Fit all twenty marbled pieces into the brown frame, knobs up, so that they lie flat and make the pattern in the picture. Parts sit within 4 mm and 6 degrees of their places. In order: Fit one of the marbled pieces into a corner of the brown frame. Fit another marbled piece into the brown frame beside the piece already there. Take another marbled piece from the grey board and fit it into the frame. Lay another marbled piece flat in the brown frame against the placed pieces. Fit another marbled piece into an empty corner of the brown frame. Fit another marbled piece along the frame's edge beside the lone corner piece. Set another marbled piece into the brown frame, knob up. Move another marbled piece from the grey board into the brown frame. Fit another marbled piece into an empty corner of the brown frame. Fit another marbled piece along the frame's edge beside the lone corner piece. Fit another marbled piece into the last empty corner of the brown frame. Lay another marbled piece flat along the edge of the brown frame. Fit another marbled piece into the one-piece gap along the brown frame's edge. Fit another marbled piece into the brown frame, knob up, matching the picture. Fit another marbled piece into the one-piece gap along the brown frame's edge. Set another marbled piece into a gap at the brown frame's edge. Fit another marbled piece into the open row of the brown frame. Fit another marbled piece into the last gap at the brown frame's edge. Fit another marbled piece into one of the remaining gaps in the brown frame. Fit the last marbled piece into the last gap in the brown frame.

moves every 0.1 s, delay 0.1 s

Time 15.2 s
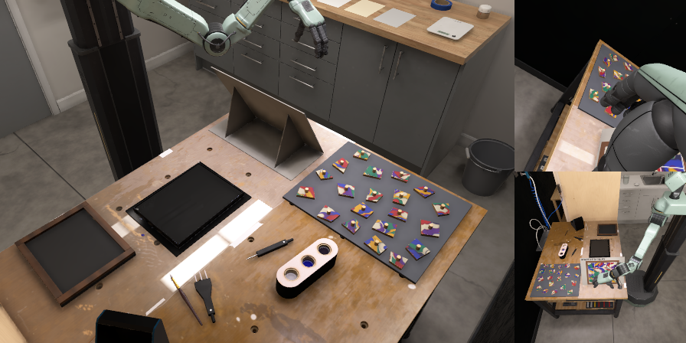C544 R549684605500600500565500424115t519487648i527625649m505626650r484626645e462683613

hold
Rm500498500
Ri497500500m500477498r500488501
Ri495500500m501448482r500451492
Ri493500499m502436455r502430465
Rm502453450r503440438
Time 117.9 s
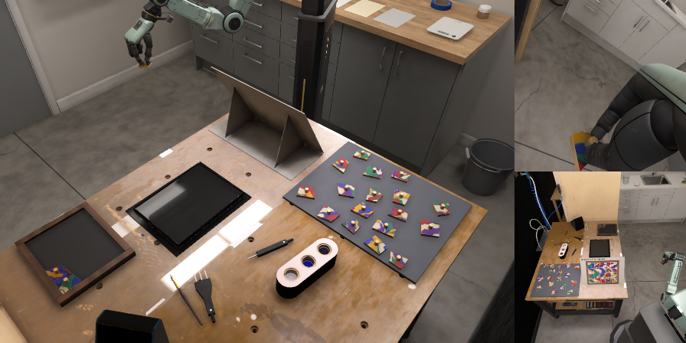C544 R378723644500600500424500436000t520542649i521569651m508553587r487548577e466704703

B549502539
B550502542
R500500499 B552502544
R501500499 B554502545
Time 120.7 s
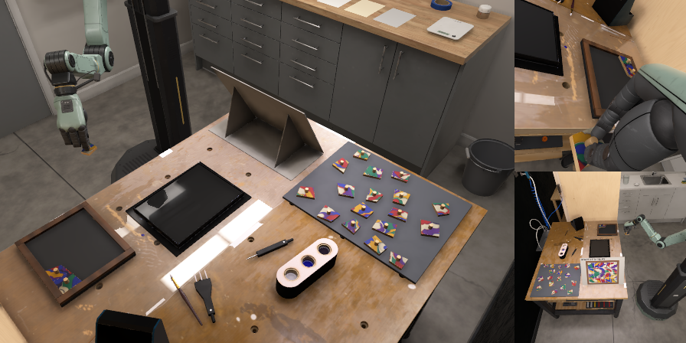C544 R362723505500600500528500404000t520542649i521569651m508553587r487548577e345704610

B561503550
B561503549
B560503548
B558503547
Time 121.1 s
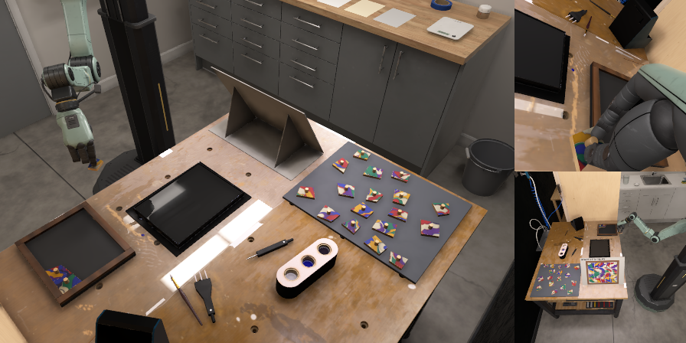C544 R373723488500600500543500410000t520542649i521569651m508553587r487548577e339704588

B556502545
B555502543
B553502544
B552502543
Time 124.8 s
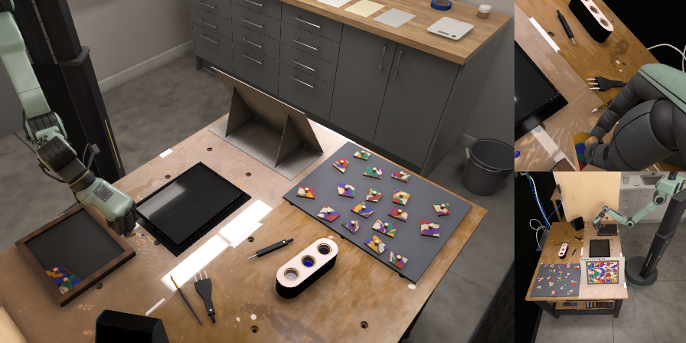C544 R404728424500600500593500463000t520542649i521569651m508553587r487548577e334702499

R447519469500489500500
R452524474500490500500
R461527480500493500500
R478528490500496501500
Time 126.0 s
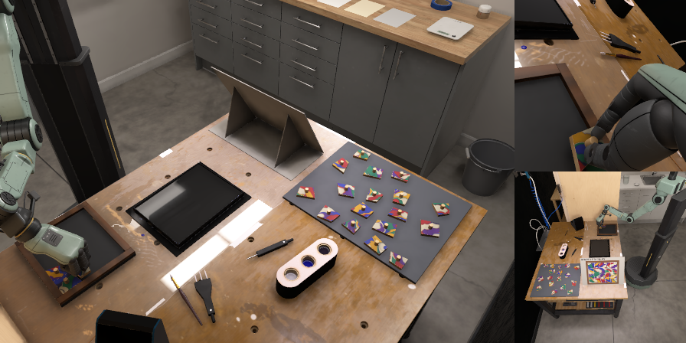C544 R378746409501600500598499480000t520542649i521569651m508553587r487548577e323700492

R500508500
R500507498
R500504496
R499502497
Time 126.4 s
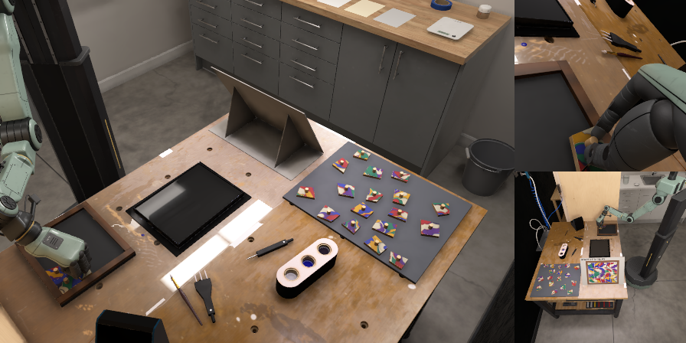C544 R378749408501600500598499480000t520542649i521569651m508553587r487548577e323700492

R499502499
hold
hold
R500500500m500500499
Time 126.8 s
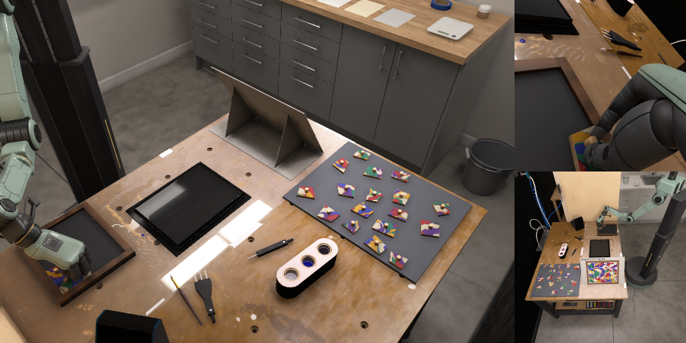C544 R378749408501600500598499480000t520542649i521569651m508553587r487548577e323700492

R500501500t500501500i500499500
Rt500499500i500501500m500500501
Rm500500501
Rt500499500i500501500
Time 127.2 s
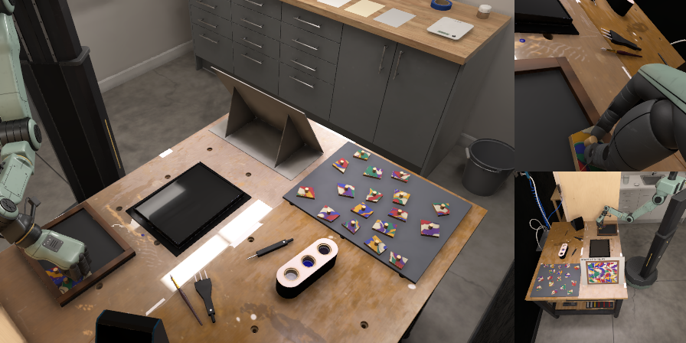C544 R378750408501600500598499480002t520541649i521570651m508553587r487548577e323700492

Rt500498500i500502500
Rt500496500i499504500
R500499500t500493500i499509500r500500501
R500491500t500490500i498513499m500500501r500500502
R501482500i499509499m500500502
R504474502500499500500t500497500i499504500
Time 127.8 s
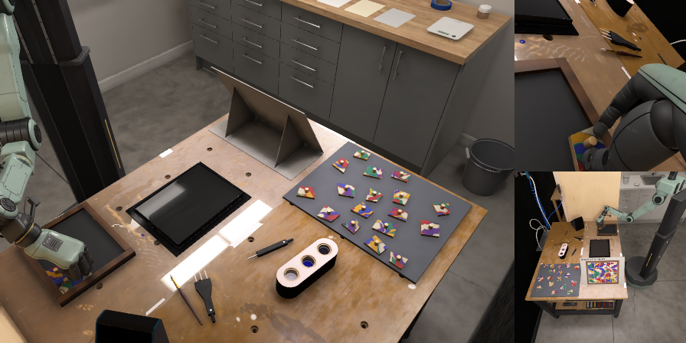C544 R378747408501600500598498480015t519532649i520580650m508553588r487548578e323700491

R511469504500498500500r500500501
R526470510500496500500i500499500
R541475516501494501500
R548481521501493501500
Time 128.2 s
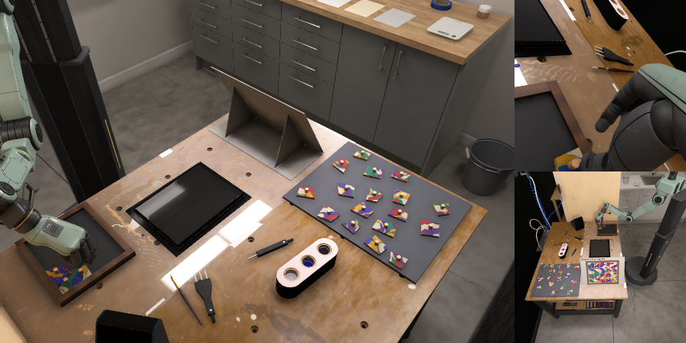C544 R386734411501600499599499485017t519531649i520582650m508553589r487548580e329697490

R551484524500492500500
R550487527500492500500
R548489528500492500500
R547490530500492500500
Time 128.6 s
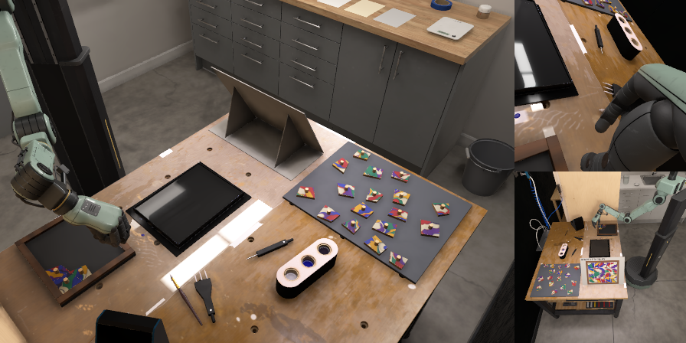C544 R409727422500600500600500497017t519531649i520581650m508553589r487548580e340694491

R545492531500492500500
R537494526500494500500
R525496519500496499500
R512498510
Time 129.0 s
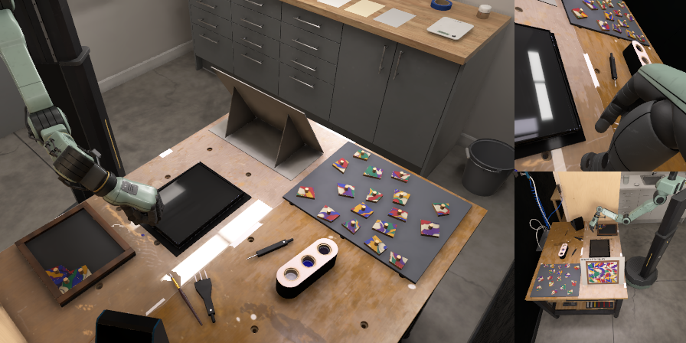C544 R427724435499600499600501507017t519531649i520581650m508553589r487548580e349692494

hold
hold
hold
hold
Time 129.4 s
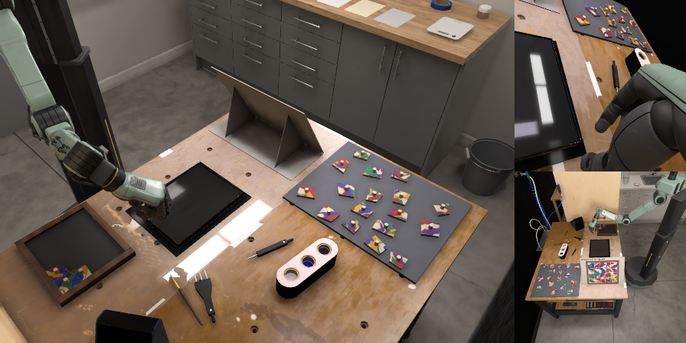C544 R429724436500600499600500508017t519531649i520581650m508553589r487548580e349692495

hold
B499500499
B498500498
B495500495
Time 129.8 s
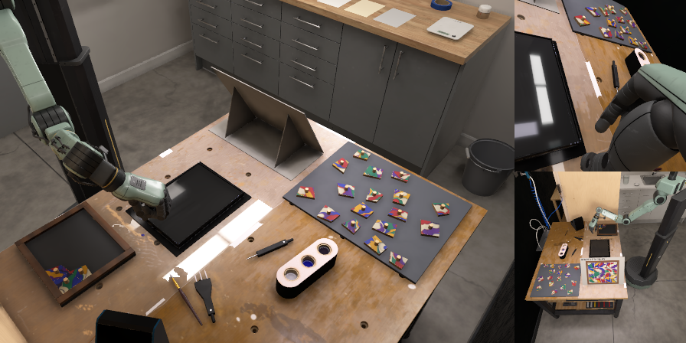C544 R428724436500600500600500508017t519531649i520581650m508553589r487548580e349692495

B492500493
R500499501 B489500491
B487500489
B484500487
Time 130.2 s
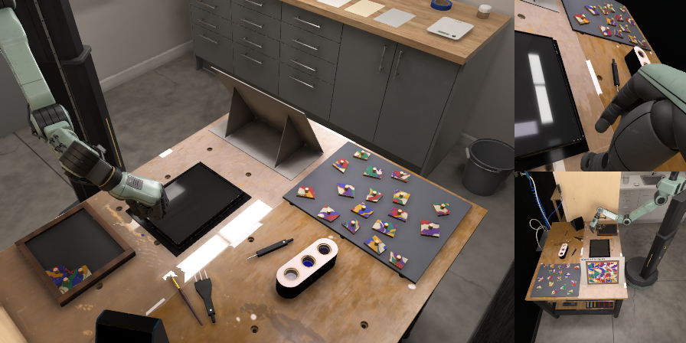C544 R426724437500600500600500506017t519531649i520581650m508553589r487548580e347692498

B481500484
B478500482
B476500480
R499499500 B474501478
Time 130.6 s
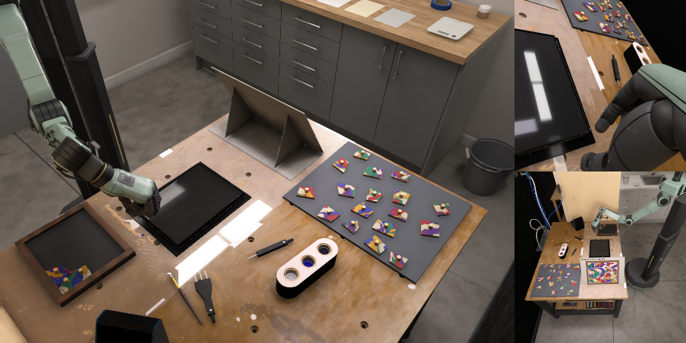C544 R419724440500600500600500501017t519531649i520581650m508553589r487548580e344692506

B471501475
B468501475
B466501473
B464501471
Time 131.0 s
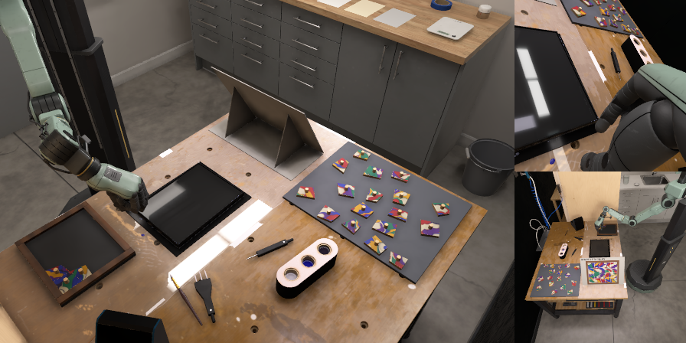C544 R409724445500600500600500493017t519531649i520581650m508553589r487548580e340692517

B462501469
B459501467
B457501464
B455502462
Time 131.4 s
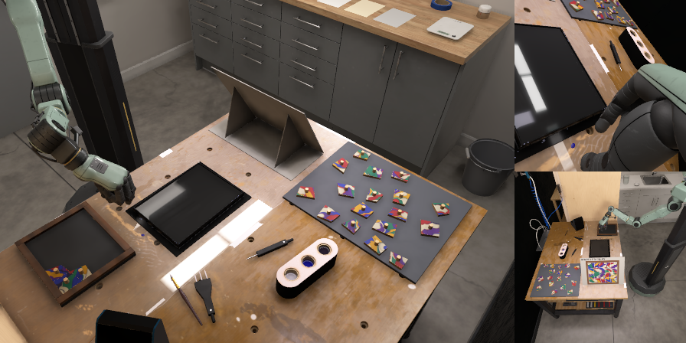C544 R398724453500600500598500483017t519531649i520581650m508553589r487548580e336692532

B453502460
B451502461
B450502460
B448502457
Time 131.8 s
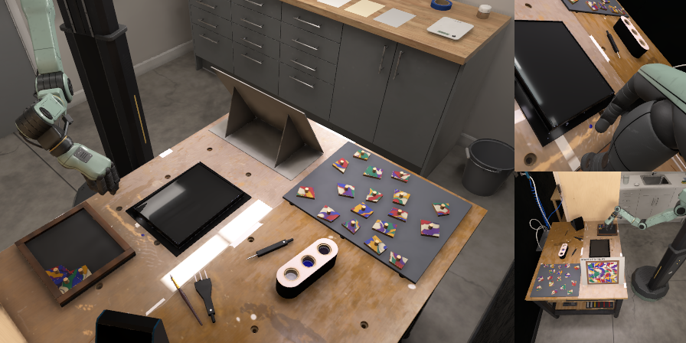C544 R385724464500600499596500470017t519531649i520581650m508553589r487548580e333692550

R500500500 B446502455
B444503454
B443503453
B442503453
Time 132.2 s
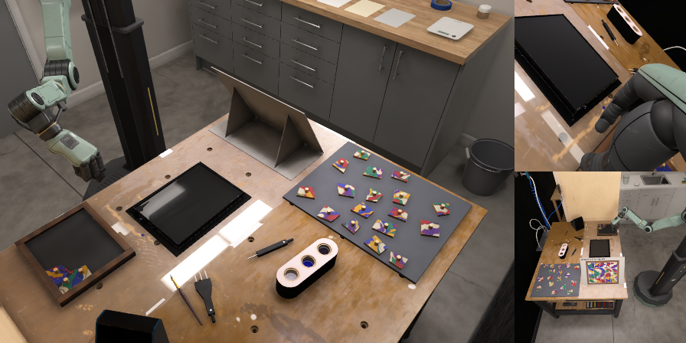C544 R371724478500600499590500457017t519531649i520581650m508553589r487548580e332692572

B440503452
B439503451
B438503450
B437503449
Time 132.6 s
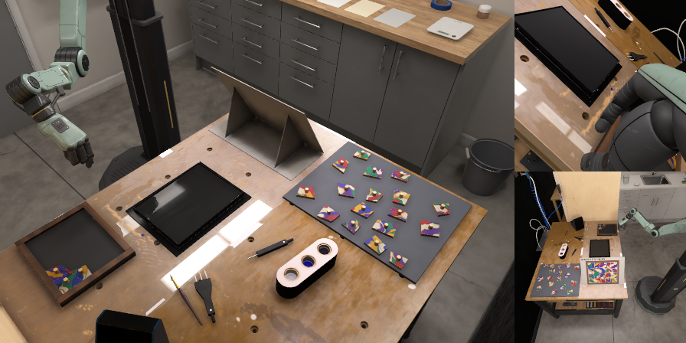C544 R360724496500600499582500443017t519531649i520581650m508553589r487548580e336692595

R500500500 B436503448
B435504447
B435504446
B435504447
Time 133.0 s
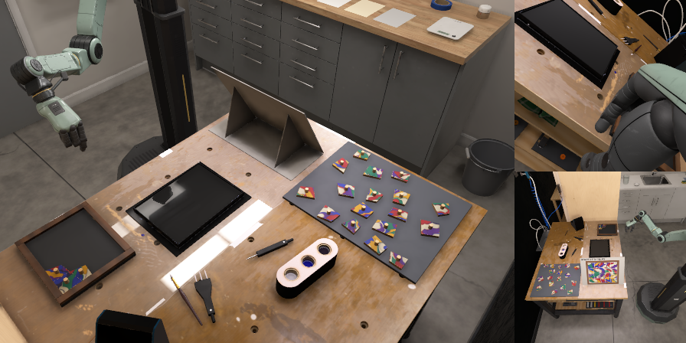C544 R350724518500600499572500430017t519531649i520581650m508553589r487548580e343692619

B434504447
B433504447
B433504446
B434504446
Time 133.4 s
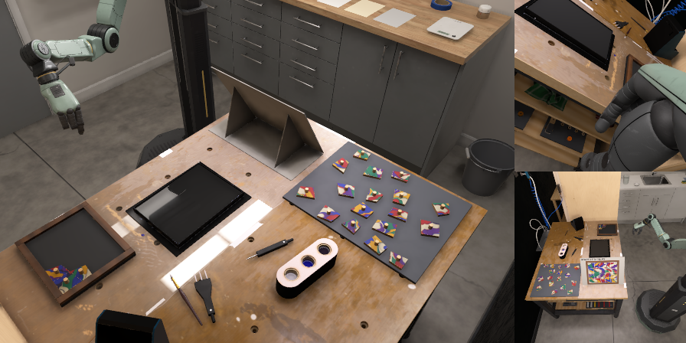C544 R344724541500600499559500419017t519531649i520581650m508553589r487548580e355692641

B433504446
B433504447
B434504447
B434504448
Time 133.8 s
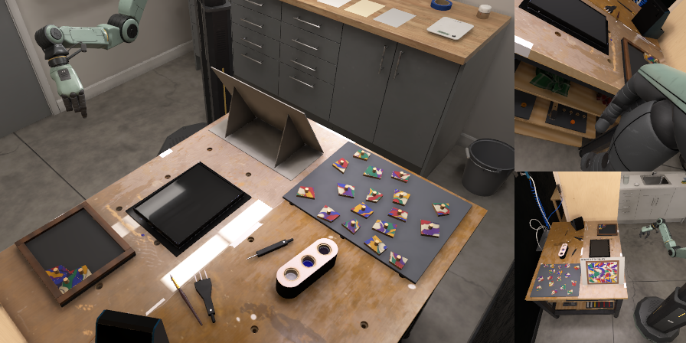C544 R342724565500600499544500410017t519531649i520581650m508553589r487548580e370692662

B434503449
B435503449
B436503448
B437503449
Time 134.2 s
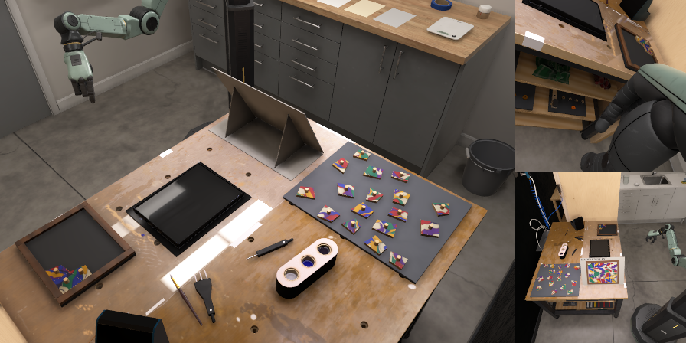C544 R345724588500600500527500404017t519531649i520581650m508553589r487548580e389692679

B437503450
B438503451
B440503452
B441503453
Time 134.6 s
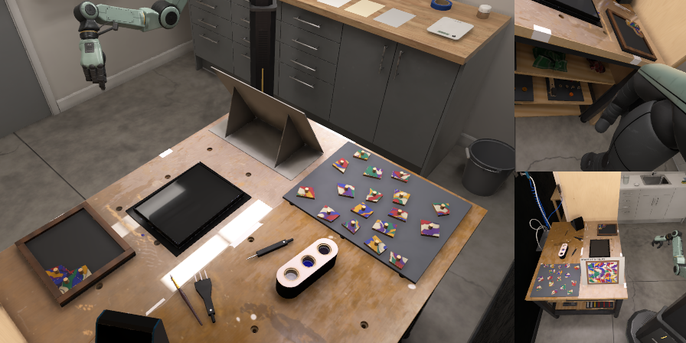C544 R351724610500600500512500401017t519531649i520581650m508553589r487548580e409692692

B442503454
B443503455
B444502457
B446502459
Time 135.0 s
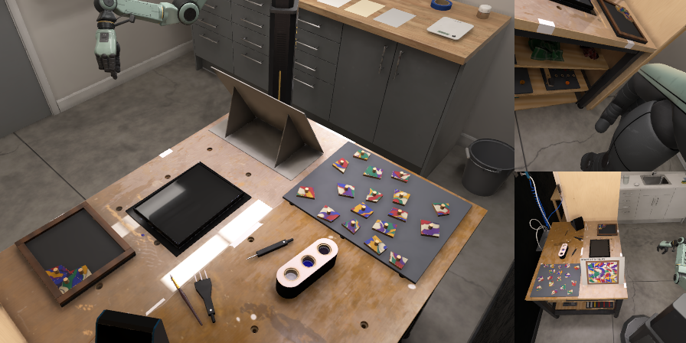C544 R359724629500600500496500400017t519531649i520581650m508553589r487548580e429692701

B448502458
B450502459
B452502462
B453502464
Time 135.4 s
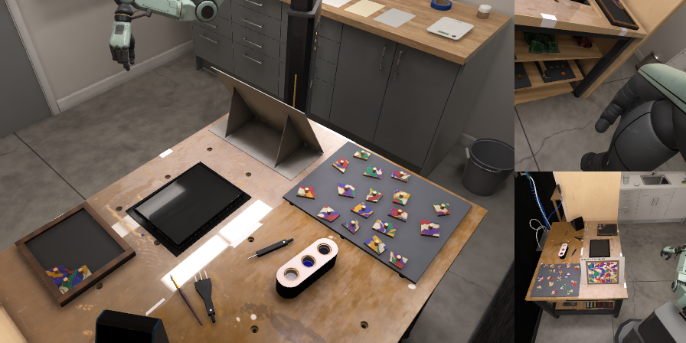C544 R369724644499600500483500401017t519531649i520581650m508553589r487548580e448692707

B455501466
B457501467
R500500499 B460501467
B462501469
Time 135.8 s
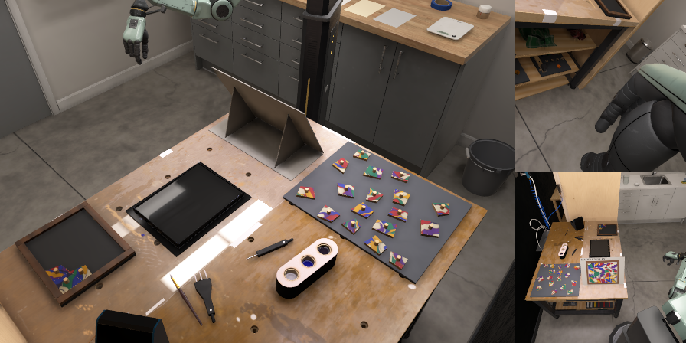C544 R380724656499600500472500404017t519531649i520581650m508553589r487548580e465692709

B464501471
B466501473
B469501475
B471501477
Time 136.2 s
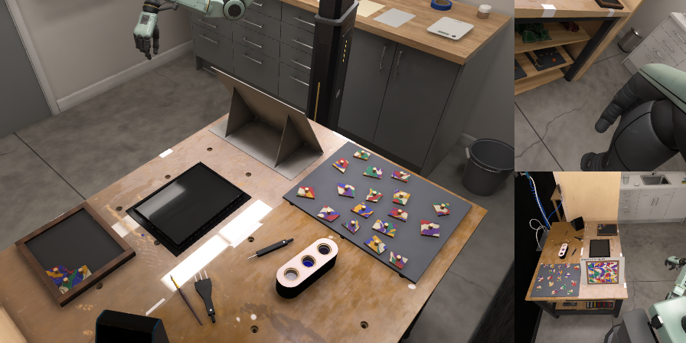C544 R389724665499600500463500407017t519531649i520581650m508553589r487548580e478692710

B474501480
B476500482
R500500499 B479500484
B481500485
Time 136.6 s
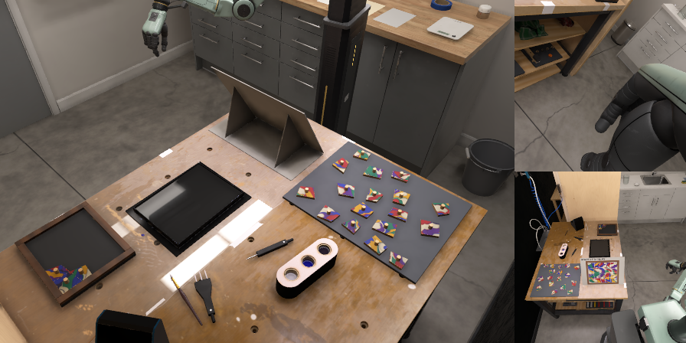C544 R396724670499600500457500410017t519531649i520581650m508553589r487548580e487692709

B484500486
B487500488
B490500490
B492500492
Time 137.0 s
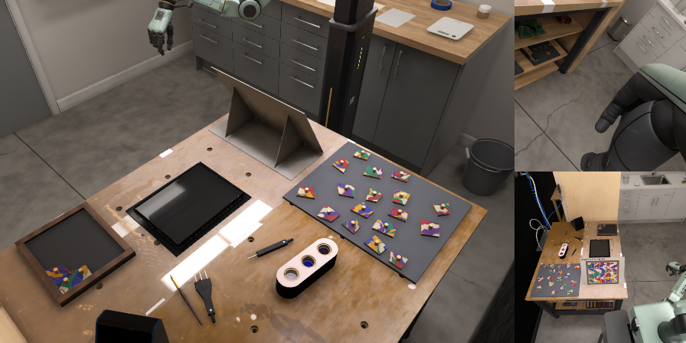C544 R400724673499600500454500411017t519531649i520581650m508553589r487548580e492692709

B494500494
hold
hold
hold
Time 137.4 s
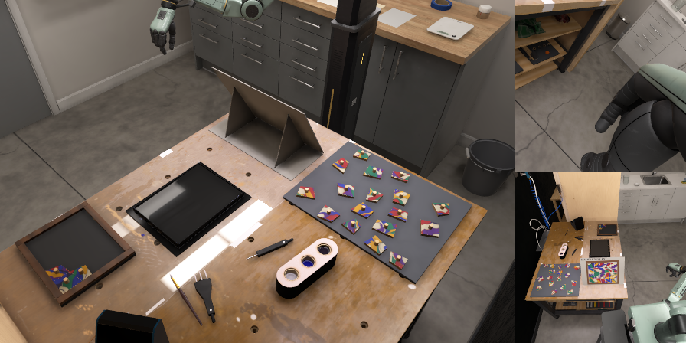C544 R402724673499600500453500412017t519531649i520581650m508553589r487548580e494692709

B499500500
B495500500
B488500500
B480500501
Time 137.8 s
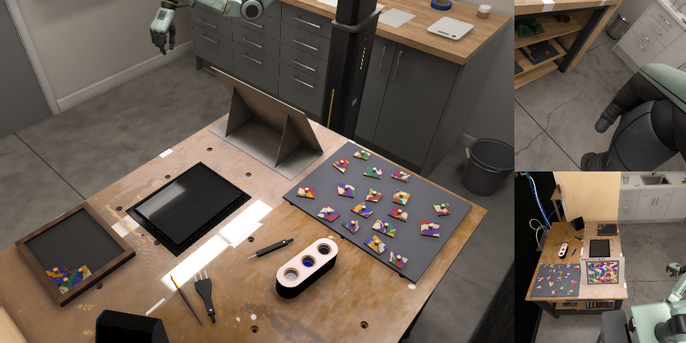C544 R402724673500600500453500412017t519531649i520581650m508553589r487548580e496692708

B472500502
B465500503
B458500503
B453500502
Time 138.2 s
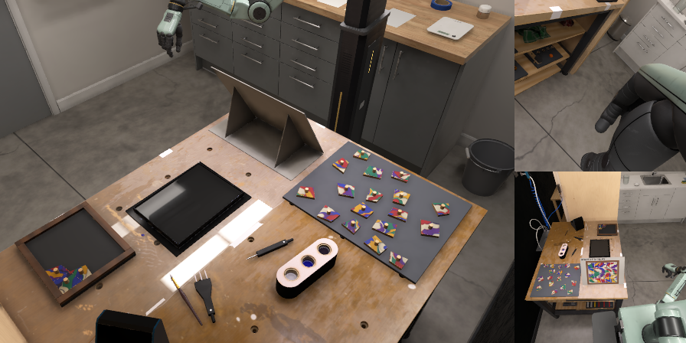C544 R414724665500600500453500412017t519531649i520581650m508553589r487548580e508692698

B448500502
B444500501
B441500501
B440500501
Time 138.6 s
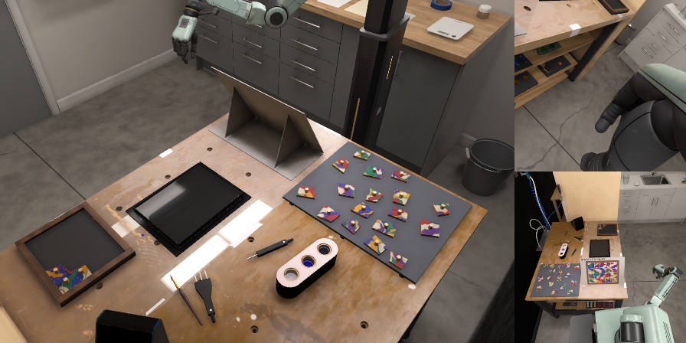C544 R433724650500600500453500412017t519531649i520581650m508553589r487548580e528692684

B439500501
B440500500
B442500500
B444500500
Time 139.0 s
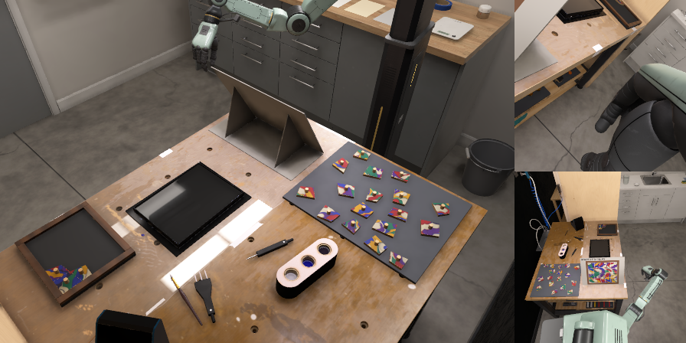C544 R455724634499600500453500412017t519531649i520581650m508553589r487548580e550692668

B448500501
B454500501
B459500500
B465500500
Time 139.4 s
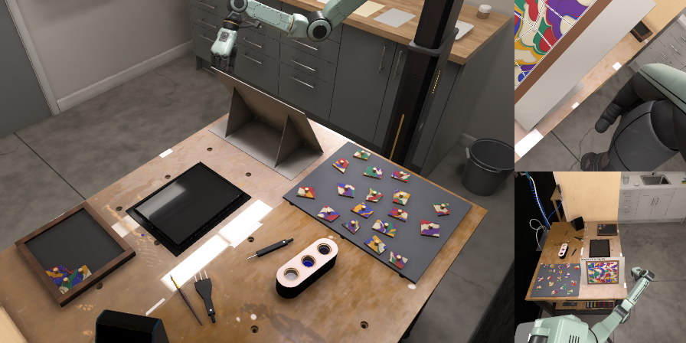C544 R474723621499600500453500412017t519531649i520581650m508553589r487548580e567692655

B472500500
B480500500
B488500500
hold
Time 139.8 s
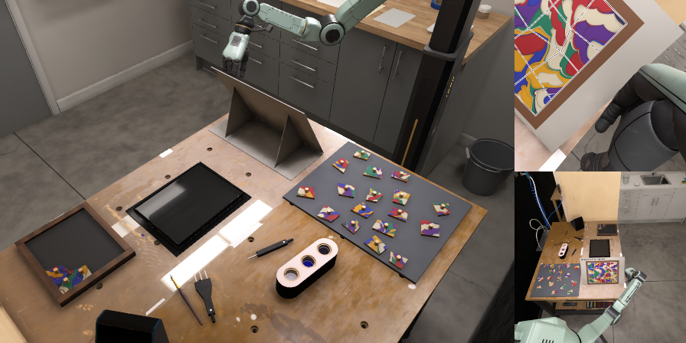C544 R483723614499600500453500411017t519531649i520581650m508553589r487548580e575692649

hold
hold
hold
hold
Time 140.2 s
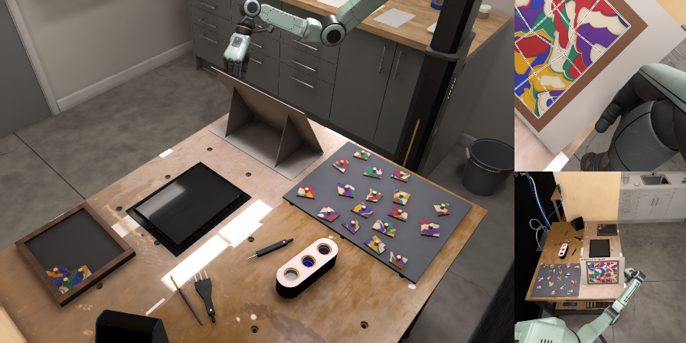C544 R483724614500600500453500411017t519531649i520581650m508553589r487548580e575692649

hold
hold
R501500499
R509499490500498500500
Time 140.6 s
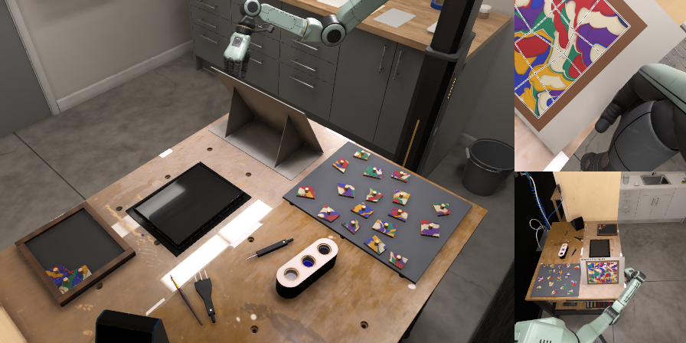C544 R483724614499600500453500412017t519531649i520581650m508553589r487548580e575692649

R520498479500496500500
R532498466500494500500
R540497457500492500500
R543498455500491500500
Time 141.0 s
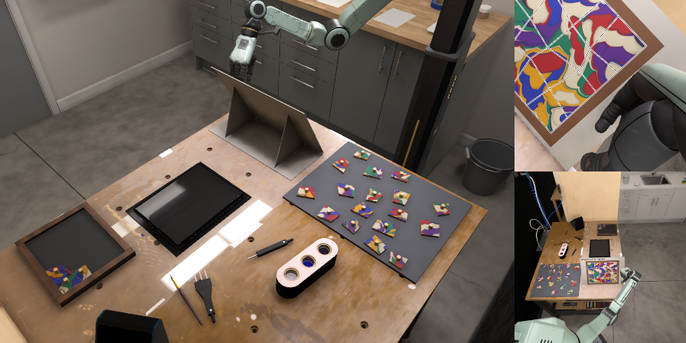C544 R494723602499600500460500408017t519531649i520581650m508553589r487548580e582698644

R545498455500490499500
R546499456500490499500
R546500456500491499500
R547500456500491499500
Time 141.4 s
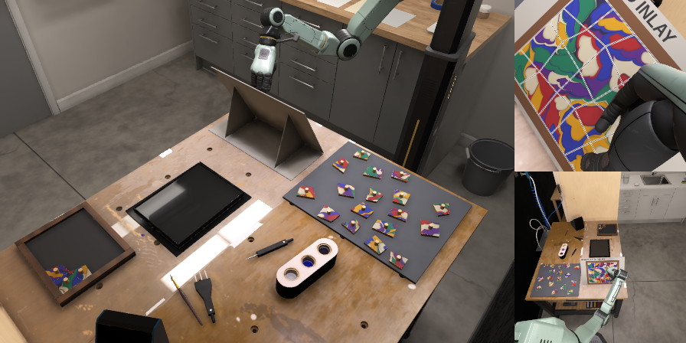C544 R514722582499600500474500404017t519531649i520581650m508553589r487548580e592704636

R547500457499490499500
R547502458499490499500
R547503458500491499500
R547503458500491499500
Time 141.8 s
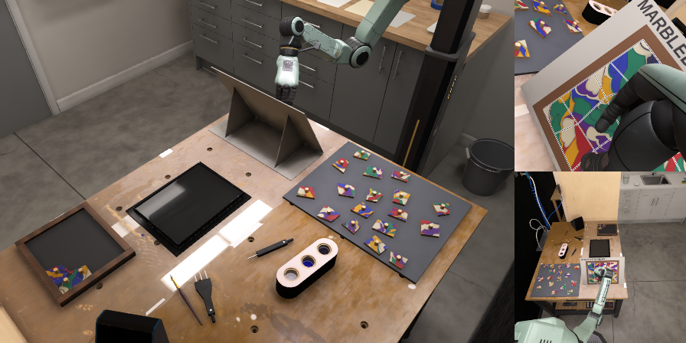C544 R535723563499600500488500401017t519531649i520581650m508553589r487548580e601707629

R548503458499490499500
R548504458499490499500
R547505458500490500500
R547505459500490500500
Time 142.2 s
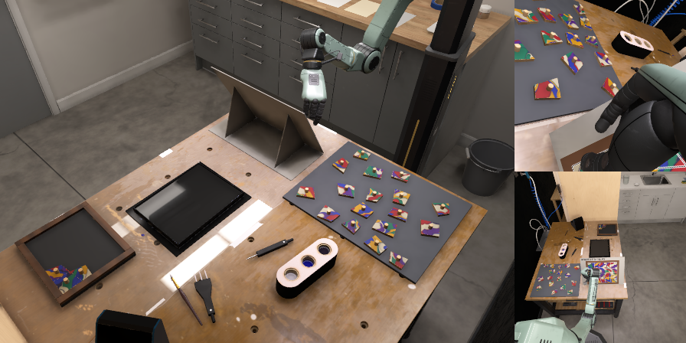C544 R556724544499600500503500400017t519531649i520581650m508553589r487548580e609708621

R547505459499491499500
R547505458499491499500
R547506458499491499500
R547507459499491500500
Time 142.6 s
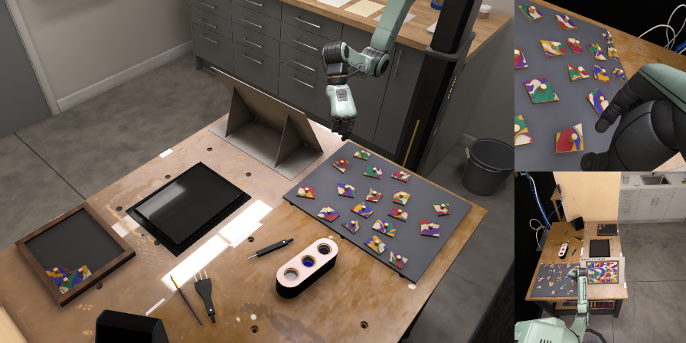C544 R578727525500600501518501402017t519531649i520581650m508553589r487548580e616707613

R547507459499491500500
R547507459499491499500
R548506459499491499500
R548507459499491500500
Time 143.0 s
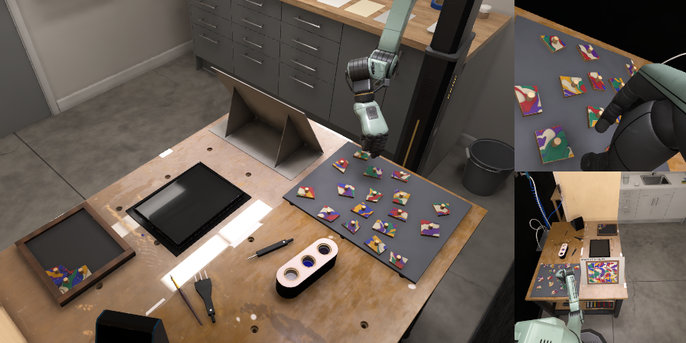C544 R599730507500600501531501405017t519531649i520581650m508553589r487548580e622704603

R548507459499492500500
R548508460499492500500
R548508461498492500500
R548508462498492499500
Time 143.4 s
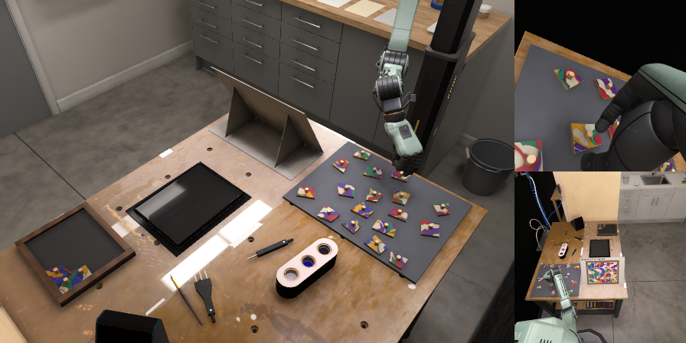C544 R621734489499600501544502410017t519531649i520581650m508553589r487548580e629697591

R548509462499492499500
R545511465499493500500
R538512471498494500500
R525514481498496500500
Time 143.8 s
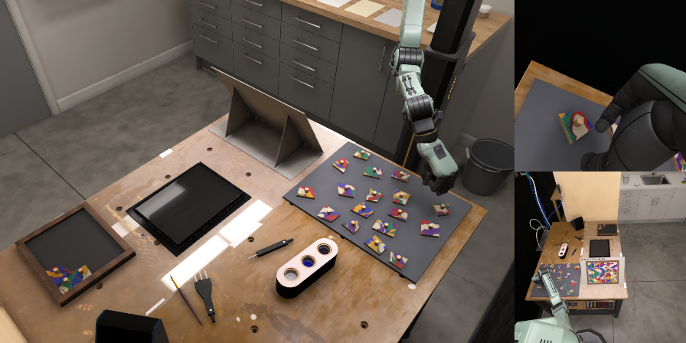C544 R642739473500600502554501416017t519531649i520581650m508553589r487548580e636686578

R513515490499498500500
R504510496
hold
hold
